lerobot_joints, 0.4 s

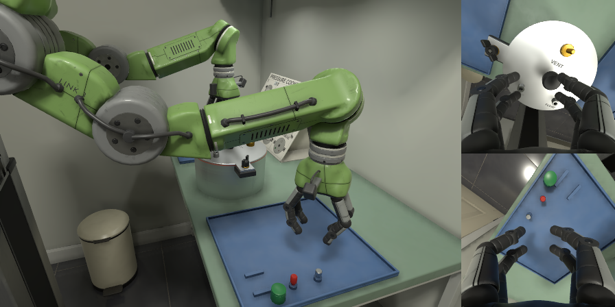R joints 16 -10 50 61 136 126 -4, 478 -310 110, 0 1 -100, -56 83 1, 39, tips 18 -28 147, 18 27 147, -18 28 146, -18 -28 146. L joints -10 -18 71 54 128 137 -114, 483 125 186, 0 0 -100, 30 -95 0, 60, tips 19 38 146, 18 -38 147, -18 -38 146, -18 39 146. Torso joints 845. Base. Camera 141 -639 465, 39 83 -41, 90 -43 -1
{"right_j1.pos": 15.9, "right_j2.pos": -10.1, "right_j3.pos": 50.0, "right_j4.pos": 61.2, "right_j5.pos": 135.5, "right_j6.pos": 126.4, "right_j7.pos": -4.4, "right_grip.pos": 31, "right_thumb_x.pos": 18.1, "right_thumb_y.pos": -27.7, "right_thumb_z.pos": 147.0, "right_index_x.pos": 18.4, "right_index_y.pos": 27.5, "right_index_z.pos": 146.8, "right_middle_x.pos": -18.4, "right_middle_y.pos": 27.7, "right_middle_z.pos": 146.4, "right_ring_x.pos": -18.4, "right_ring_y.pos": -27.5, "right_ring_z.pos": 146.4, "left_j1.pos": -10.1, "left_j2.pos": -17.7, "left_j3.pos": 71.2, "left_j4.pos": 54.2, "left_j5.pos": 128.1, "left_j6.pos": 137.4, "left_j7.pos": -114.3, "left_grip.pos": 48, "left_thumb_x.pos": 18.8, "left_thumb_y.pos": 38.2, "left_thumb_z.pos": 146.5, "left_index_x.pos": 18.4, "left_index_y.pos": -37.9, "left_index_z.pos": 146.8, "left_middle_x.pos": -18.4, "left_middle_y.pos": -38.3, "left_middle_z.pos": 146.3, "left_ring_x.pos": -18.4, "left_ring_y.pos": 38.5, "left_ring_z.pos": 146.4, "t1.pos": 844.5, "forward.pos": 0.0, "left.pos": 0.0, "turn_left.pos": 0.0}

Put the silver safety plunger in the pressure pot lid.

{"right_j1.pos": 18.5, "right_j2.pos": -4.5, "right_j3.pos": 41.0, "right_j4.pos": 57.8, "right_j5.pos": 141.8, "right_j6.pos": 115.4, "right_j7.pos": -0.1, "right_grip.pos": 31, "right_thumb_x.pos": 18.1, "right_thumb_y.pos": -27.3, "right_thumb_z.pos": 147.0, "right_index_x.pos": 18.4, "right_index_y.pos": 27.0, "right_index_z.pos": 146.7, "right_middle_x.pos": -18.4, "right_middle_y.pos": 27.4, "right_middle_z.pos": 146.4, "right_ring_x.pos": -18.4, "right_ring_y.pos": -27.2, "right_ring_z.pos": 146.3, "left_j1.pos": 6.1, "left_j2.pos": -20.0, "left_j3.pos": 69.1, "left_j4.pos": 60.9, "left_j5.pos": 124.5, "left_j6.pos": 142.2, "left_j7.pos": -91.3, "left_grip.pos": 49, "left_thumb_x.pos": 18.8, "left_thumb_y.pos": 38.6, "left_thumb_z.pos": 146.5, "left_index_x.pos": 18.4, "left_index_y.pos": -38.6, "left_index_z.pos": 146.8, "left_middle_x.pos": -18.4, "left_middle_y.pos": -39.1, "left_middle_z.pos": 146.3, "left_ring_x.pos": -18.4, "left_ring_y.pos": 39.4, "left_ring_z.pos": 146.3, "t1.pos": 844.6, "forward.pos": 0.0, "left.pos": 0.0, "turn_left.pos": 0.0}
